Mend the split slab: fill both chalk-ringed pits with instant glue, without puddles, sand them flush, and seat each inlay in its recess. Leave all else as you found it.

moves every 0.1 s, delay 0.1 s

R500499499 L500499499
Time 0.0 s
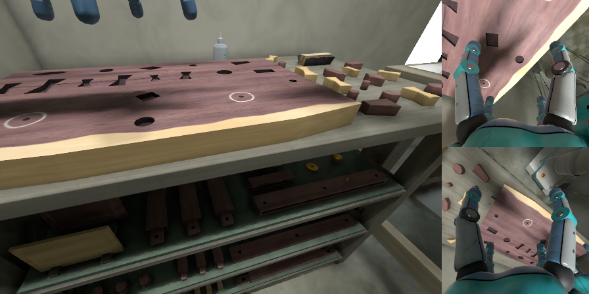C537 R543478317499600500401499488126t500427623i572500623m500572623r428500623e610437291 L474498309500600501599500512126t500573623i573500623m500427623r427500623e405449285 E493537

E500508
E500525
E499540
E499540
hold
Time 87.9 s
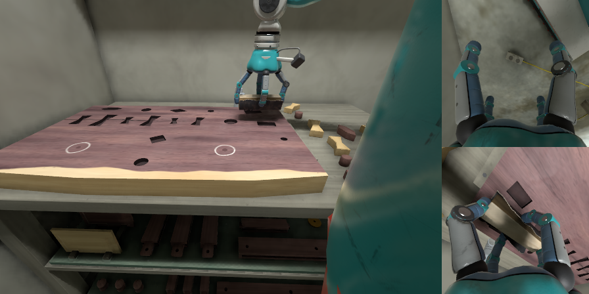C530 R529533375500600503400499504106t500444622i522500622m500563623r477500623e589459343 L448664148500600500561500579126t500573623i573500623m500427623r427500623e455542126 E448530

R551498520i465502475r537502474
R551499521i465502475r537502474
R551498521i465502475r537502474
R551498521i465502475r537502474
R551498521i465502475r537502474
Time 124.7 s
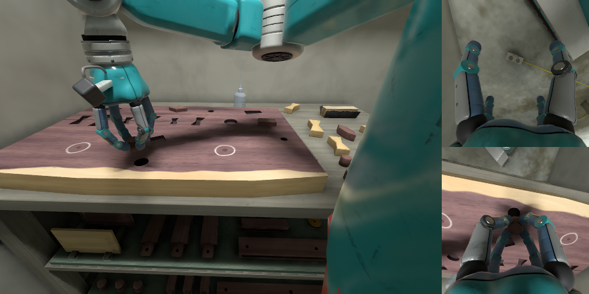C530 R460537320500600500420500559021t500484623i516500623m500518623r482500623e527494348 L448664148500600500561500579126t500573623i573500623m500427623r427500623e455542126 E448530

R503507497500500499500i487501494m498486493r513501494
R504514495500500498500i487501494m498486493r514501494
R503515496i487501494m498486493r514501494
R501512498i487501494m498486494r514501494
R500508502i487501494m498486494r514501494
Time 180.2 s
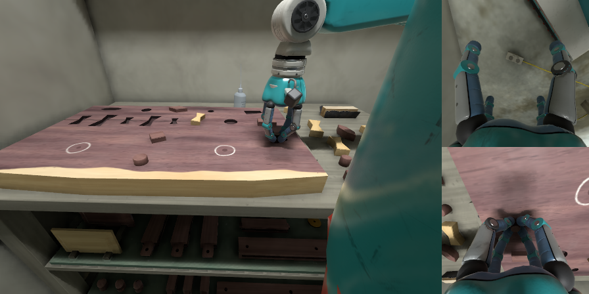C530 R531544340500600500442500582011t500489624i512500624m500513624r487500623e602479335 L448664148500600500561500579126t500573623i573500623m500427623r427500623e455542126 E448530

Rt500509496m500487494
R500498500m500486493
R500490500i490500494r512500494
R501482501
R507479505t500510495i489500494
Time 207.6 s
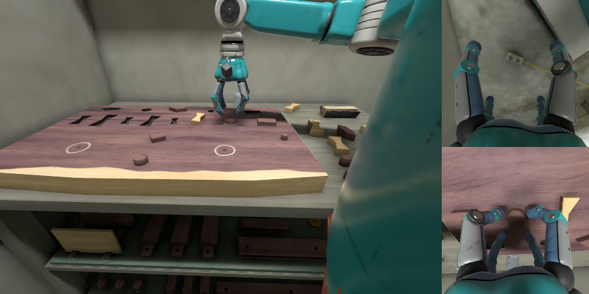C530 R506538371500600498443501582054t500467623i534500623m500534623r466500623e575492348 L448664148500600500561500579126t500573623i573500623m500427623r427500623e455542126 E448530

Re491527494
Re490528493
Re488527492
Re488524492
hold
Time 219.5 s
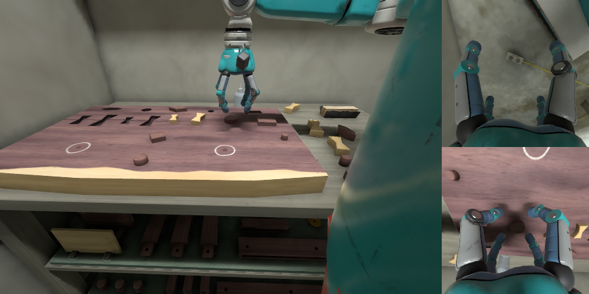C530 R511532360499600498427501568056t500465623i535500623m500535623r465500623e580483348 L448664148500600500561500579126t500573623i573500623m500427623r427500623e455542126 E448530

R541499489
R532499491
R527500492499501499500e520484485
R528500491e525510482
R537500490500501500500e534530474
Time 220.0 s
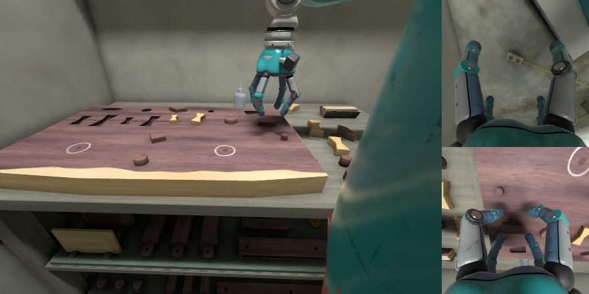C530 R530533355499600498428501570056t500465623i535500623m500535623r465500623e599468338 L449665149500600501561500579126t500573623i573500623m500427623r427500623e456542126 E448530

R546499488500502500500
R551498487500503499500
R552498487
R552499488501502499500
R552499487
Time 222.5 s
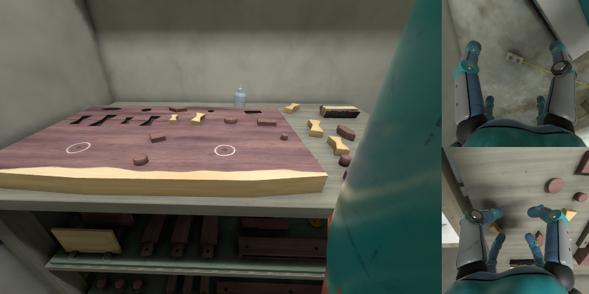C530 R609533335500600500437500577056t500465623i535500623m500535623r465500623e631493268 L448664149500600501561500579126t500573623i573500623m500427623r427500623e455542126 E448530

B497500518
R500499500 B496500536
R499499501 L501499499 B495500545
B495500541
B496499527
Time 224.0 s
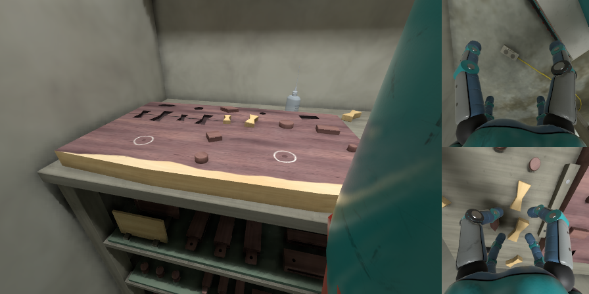C530 R609533335500600500437500577056t500465623i535500623m500535623r465500623e631493268 L448664149500600501561500579126t500573623i573500623m500427623r427500623e455542126 E448530

hold
hold
hold
R512499498500496500500
R527499494500492500500
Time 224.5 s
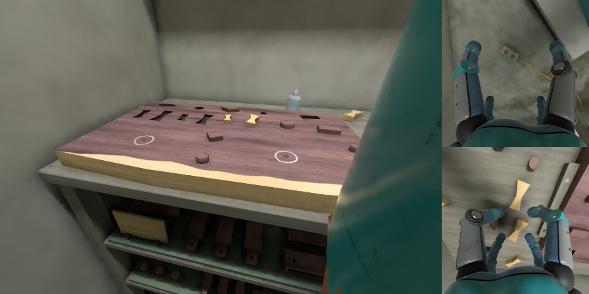C530 R610533335500600500436500577056t500465623i535500623m500535623r465500623e631493268 L448664148500600500561500579126t500573623i573500623m500427623r427500623e455542126 E448530

R539499491500489500500e498501484
R546499491500486500500e496507485
R548499490499486500500e498501487
R549499490499487499500e500495489
R549498490500488499500e499500494
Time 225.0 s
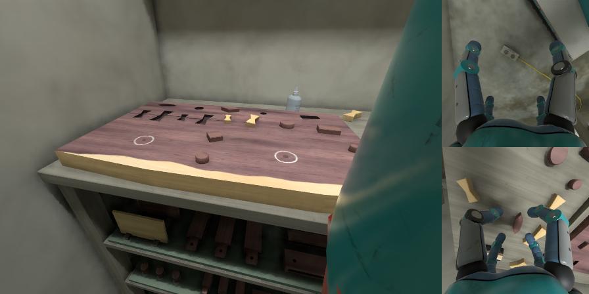C530 R633533330499600500420500560056t500465623i535500623m500535623r465500623e630493260 L448664149500600501561500579126t500573623i573500623m500427623r427500623e455542126 E448530

R548499490500488500500e499501497
R544505491500487500500e501497500
R538511492500488499500e500503503
R525519494500493499500e496516504
R513526497e494519502
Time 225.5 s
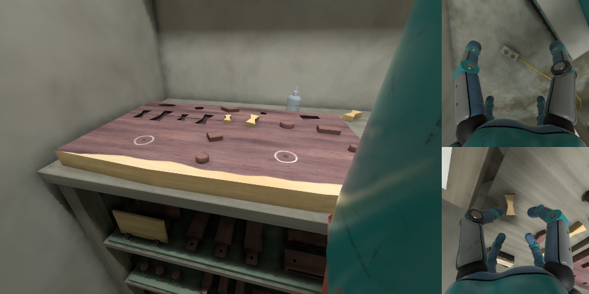C530 R657536325499600500409499541056t500465623i535500623m500535623r465500623e630493259 L448664149500600501561500579126t500573623i573500623m500427623r427500623e455542126 E448530

R505527500500499499500e495515502
R501523500
R500514500
hold
hold
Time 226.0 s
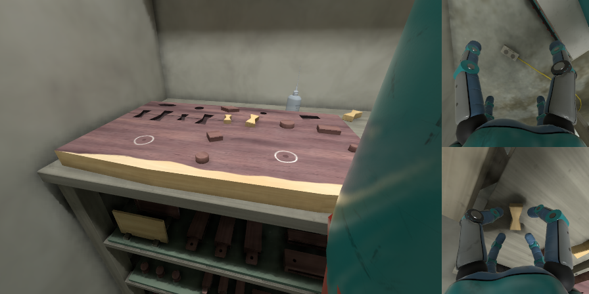C530 R659548325500600500408500540056t500465623i535500623m500535623r465500623e628500260 L448664148500600500561500579126t500573623i573500623m500427623r427500623e455542126 E448530

hold
hold
R500505499500502500500t500504500i496500500m500496500r505500500
R500511499500503500500
R500513499t500504500i496500500m500496500r505500499
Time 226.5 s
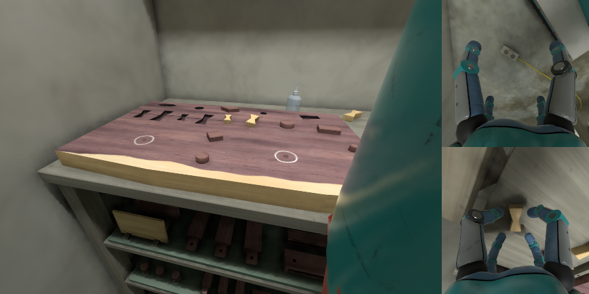C530 R659550324500600500409500542053t500467623i533500623m500533623r467500623e628501260 L448664149500600501561500579126t500573623i573500623m500427623r427500623e455542126 E448530

R500511500t500504500i496500500m500496500r505500499
R499506500t500504500i496500500m500496500r505500500
Rt500504500i496500500m500496500
R500499500t500504500i496500500m500496500r504500500
Rt500504500i496500500m500496500r505500500
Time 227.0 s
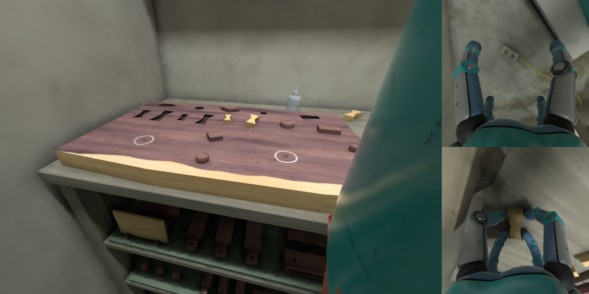C530 R659554324500600500409500542041t500473623i528500623m500528623r473500623e627503260 L448664149500600501561500579126t500573623i573500623m500427623r427500623e455542126 E448530

Rt500504500i496500500m500496500r505500500
Rt500504500i496500500m500496500r504500500
Rt500504500i496500500m500496500r505500500
Rt500504500i496500500m500496500r505500500
Rt500502500i496500500m500501500r501500500
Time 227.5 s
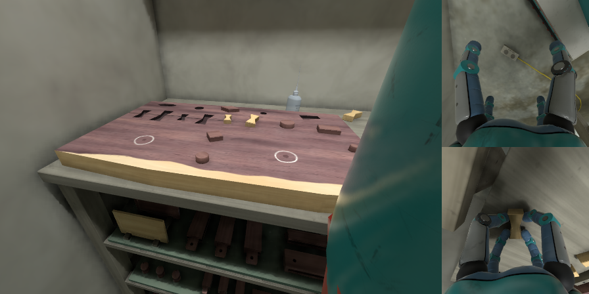C530 R659554324500600500409500542031t500479623i523500623m500523623r479500623e627503260 L448664149500600500561500579126t500573623i573500623m500427623r427500623e455542126 E448530

Rt500502499i496500498m500496498r504500498
Rt500505497i492500496m500490496r509500495
Rt500508496i488500494m500486494r513500493
Ri490500496m500488495r512500495
Rr510500496
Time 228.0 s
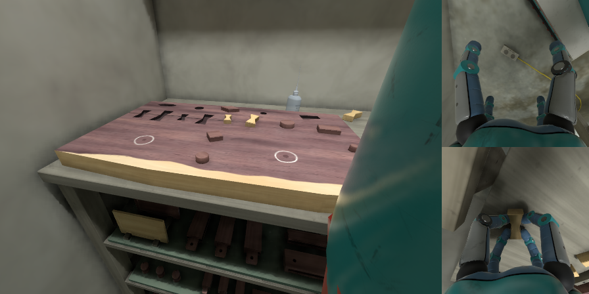C530 R659554324500600500409500542026t500481622i519500621m500520622r482500622e627503260 L448664149500600500561500579126t500573623i573500623m500427623r427500623e455542126 E448530

R500496500
R500483500
R498469501
R491460503
R482458506500501500500
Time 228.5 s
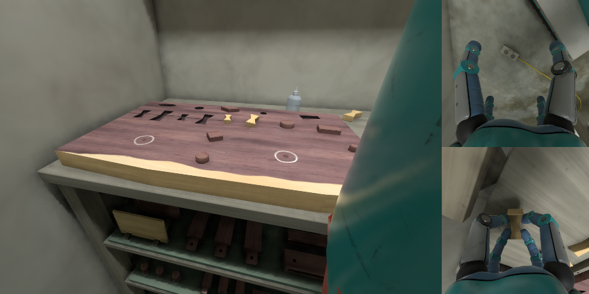C530 R658545325500600500409500542026t500481622i519500622m500520622r482500622e628500259 L448664149500600501561500579126t500573623i573500623m500427623r427500623e455542126 E448530

R468470510500503500500
R456486513500504500500e498508506
R450496515500504501500
R449499516500504501500
R449499516500503500500
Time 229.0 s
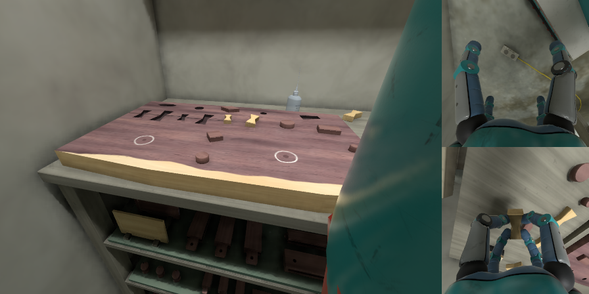C530 R637535331500600500412500548026t500481622i519500622m500520622r482500622e628499261 L448664148500600500561500579126t500573623i573500623m500427623r427500623e455542126 E448530

R449499515500503500500
R450499515500504501500e501500519
R450499515500504501500e503495522
R450499515500503500500e504491526
R450499515500503501500e501495530
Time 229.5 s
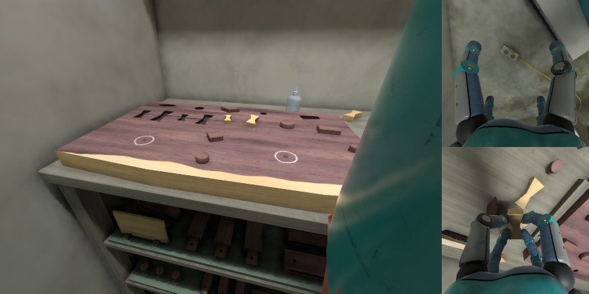C530 R609534339500600500415501553026t500481622i519500622m500520622r482500622e628501271 L448664149500600501561500579126t500573623i573500623m500427623r427500623e455542126 E448530

R450499515500504501500e499493535
R450499515500504501500e498491537
R450499515501504500500e496486541
R450499515501504500500e493486543
R450499515500504501500e487488546
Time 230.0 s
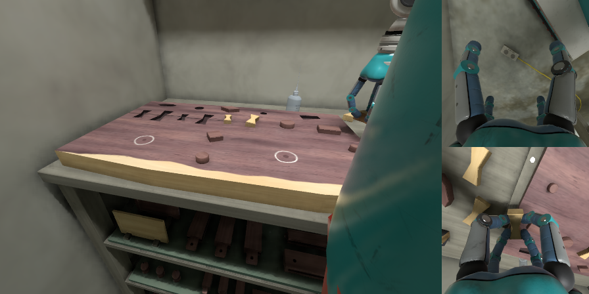C530 R581534348501600500419501559026t500481622i519500622m500520622r482500622e628496292 L448664149500600501561500579126t500573623i573500623m500427623r427500623e455542126 E448530

R450499515500503501500e485481547
R450499515500503500500e480481548
R450499515500504500500e474486547
R450499515500504501500e471486544
R451499515500503501500e468486541
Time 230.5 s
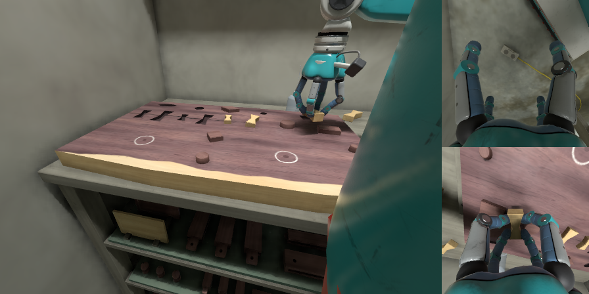C530 R553535356501600499423501564026t500481622i519500622m500520622r482500622e617487318 L448664148500600500561500579126t500573623i573500623m500427623r427500623e455542126 E448530

R451499515501503501500
R452499514501504501500e463483535
R456499513500504501500e464483530
R460499513500503501500
R459499514500503501500
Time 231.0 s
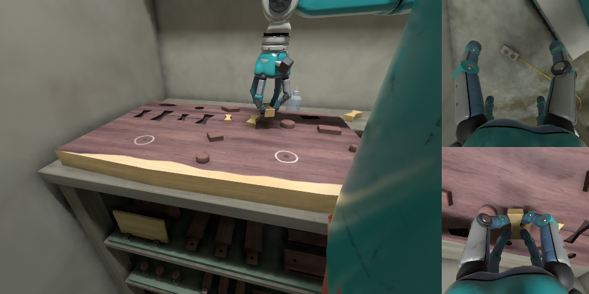C530 R527534364501600500428501569026t500481622i519500622m500520622r482500622e597477339 L449664148500600500561500579126t500573623i573500623m500427623r427500623e455542126 E448530

R454499514500503501500
R449499514501503500500
R448498515501503500500
R449498515501503501500
R450499515501504501500
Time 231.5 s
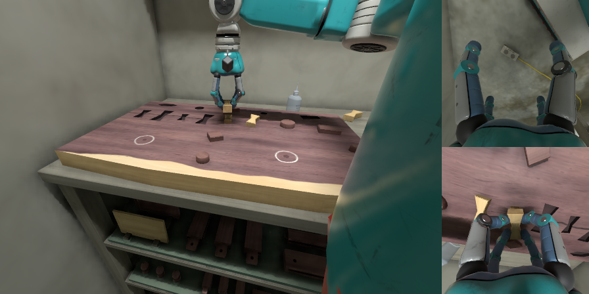C530 R501534372501600500432501574026t500481622i519500622m500520622r482500622e572490349 L449664148500600500561500579126t500573623i573500623m500427623r427500623e455542126 E448530

R450499515500504500500
R450498515500503500500
R455500513501503501500
R464504510501503501500
R476505507
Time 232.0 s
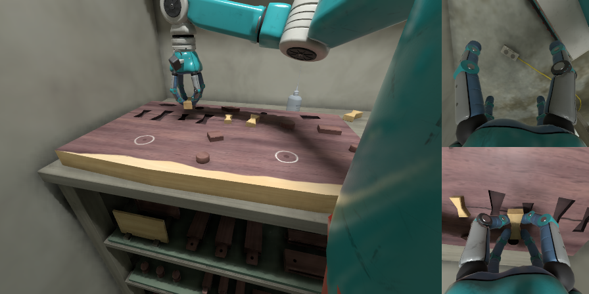C530 R474535379500600499437501578026t500481622i519500622m500520622r482500622e543493351 L449664148500600500561500579126t500573623i573500623m500427623r427500623e456542126 E448530

R489502504
R498499501
hold
Rm499488495
hold
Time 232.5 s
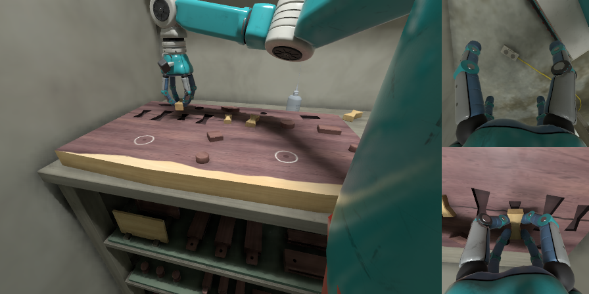C530 R470536380500600500438500578025t500481622i519500622m500520622r482500622e535493350 L449664148500600500561500579126t500573623i573500623m500427623r427500623e456542126 E448530

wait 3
R501499500
hold
hold
R501507497499501500500
R502516494499502501500
R501516495499502501500
R500511499m499489495
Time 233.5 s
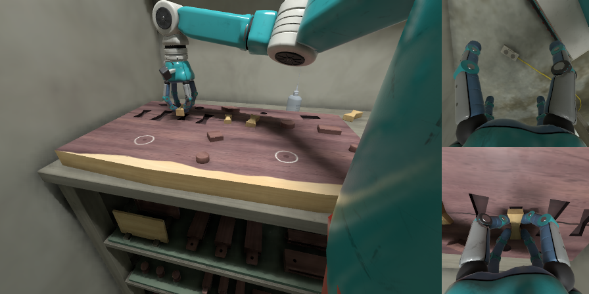C530 R471541379499600498439501580025t500481622i519500622m500520622r482500622e536495350 L449664148500600500561500579126t500573623i573500623m500427623r427500623e455542126 E448530

R500507502m499489495
R501505504m499488495
R501504503m499489495
R501505500m499489495
Rm499489495
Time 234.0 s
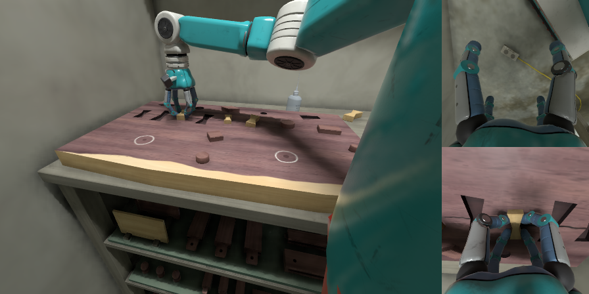C530 R470545380499600498440501580025t500481622i519500622m500520622r482500622e536497349 L449664148500600500561500579126t500573623i573500623m500427623r427500623e455542126 E448530

Rm499489495
Rm499489495
Rm499489495
Rt500505498i494500497m499491496r507500497
R501500499t500502499i498500499m500497499r502500499
R501501499t500499500i501500500m500501500r499500500
R501500500t500498500i502500500m500502500r498500500
Rt500497500i503500500m500503500r496500500
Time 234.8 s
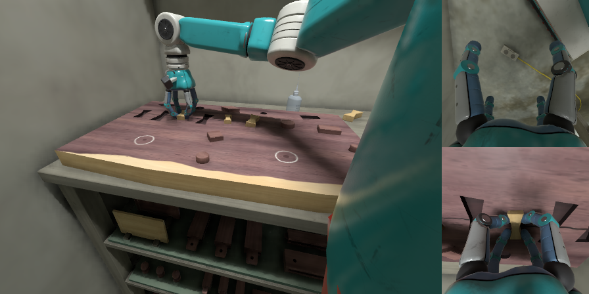C530 R470546380499600498440501580027t500480622i520500622m500521622r481500622e536498349 L449664149500600500561500579126t500573623i573500623m500427623r427500623e455542126 E448530

R500499500t500496500i504500500m500504500r495500500
R500497500t500485501i515500501m500515501r483500501
R501491500t500481501i519500501m500520501r479500501
R500484500t500486501i513500501m500517501r485500501
R500482499t500495500m500506500r494500500
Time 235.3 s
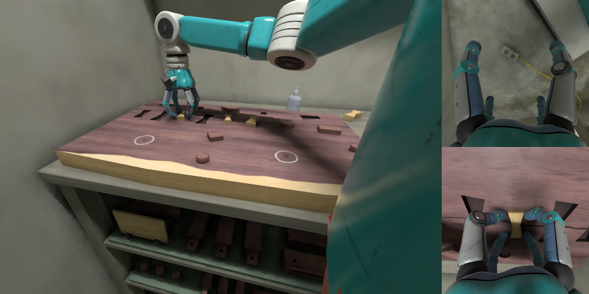C530 R471544380499600498440501580051t500467623i532500623m500532622r468500623e536497349 L449664148500600500561500579126t500573623i573500623m500427623r427500623e456542126 E448530

R500484500i501500500
R500490500t500501500m500498500r501500500
hold
hold
hold
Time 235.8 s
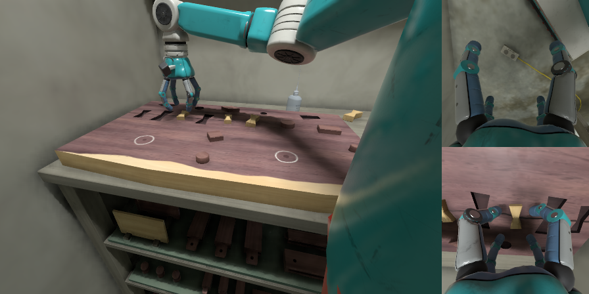C530 R470538380499600498440501580063t500462623i538500623m500538623r462500623e536495350 L449664148500600500561500579126t500573623i573500623m500427623r427500623e455542126 E448530

hold
Re497506498
R500498500e495511495
Re496509496
hold
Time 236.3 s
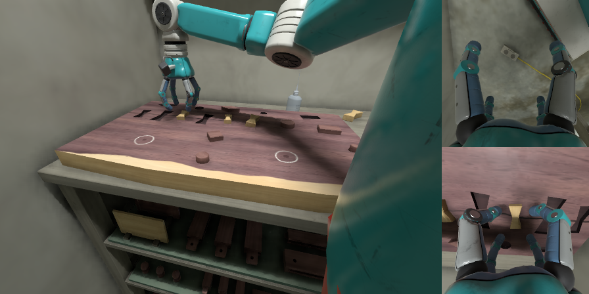C530 R470538380499600498440501580062t500462623i538500623m500538623r462500623e535497349 L449664148500600500561500579126t500573623i573500623m500427623r427500623e456542126 E448530

hold
hold
R514499498500502500500
R529499496500504500500e531501505
R543499495500506500500e547498505
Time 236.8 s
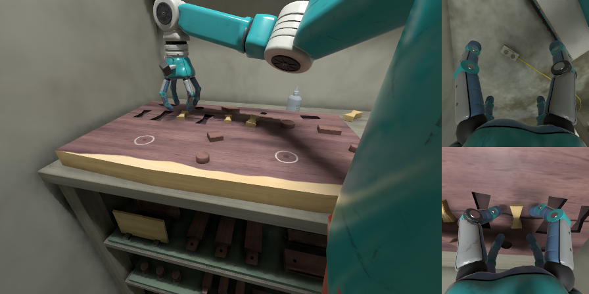C530 R473538380499600498441501580062t500462623i538500623m500538623r462500623e537498349 L449664148500600500561500579126t500573623i573500623m500427623r427500623e456542126 E448530

R551499494500507500500e554497502
R554499493500508500500
R555499494500508500500
R555498495500508500500
R554498495500508500500
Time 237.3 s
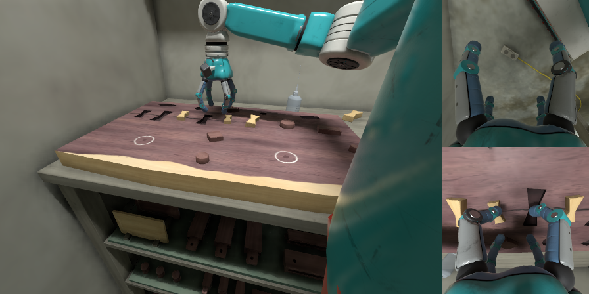C530 R500539377499600499452500588062t500462623i538500623m500538623r462500623e566497349 L448664148500600500561500579126t500573623i573500623m500427623r427500623e455542126 E448530

R554499497500509499500
R555499499499509499500
R555499500499509500500
R555499502500509500500
R555499504500508499500e537488476
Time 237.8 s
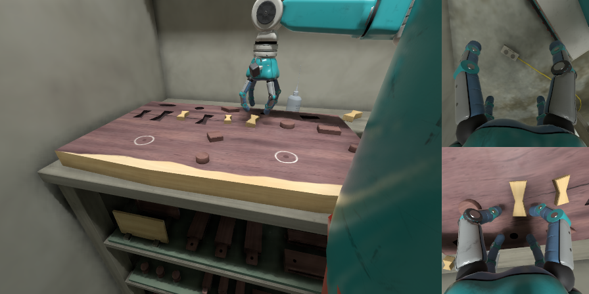C530 R530538376499600499468501595062t500462623i538500623m500538623r462500623e593487340 L449664148500600500561500579126t500573623i573500623m500427623r427500623e455542126 E448530

R554499506500508499500e531496476
R554500508500508499500
R554500510500508499500
R554499513500508499500
R553499516500508499500
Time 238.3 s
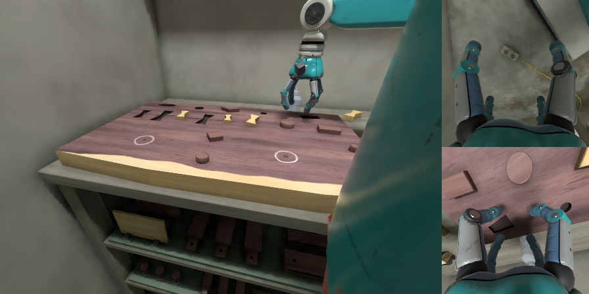C530 R560538380499600500483500599062t500462623i538500623m500538623r462500623e610484327 L448664148500600500561500579126t500573623i573500623m500427623r427500623e455542126 E448530

R552499518500508499500
R551499519500508499500
R550499521500508499500
R550499522500508499500
R549498522501508499500
